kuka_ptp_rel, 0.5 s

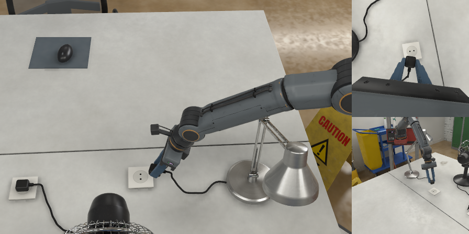R joints -28 55 74 0 29 1, 768 388 85, 33 18 -93, 46 -89 0, 35. Torso joints 636. Camera 239 978 1261, 40 -51 -76, -76 -65 4

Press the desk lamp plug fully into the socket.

PTP_REL {A1 2.32, A2 7.24, A3 -13.89, A4 9.92, A5 8.63, A6 -23.99}
GRIP(25.5)
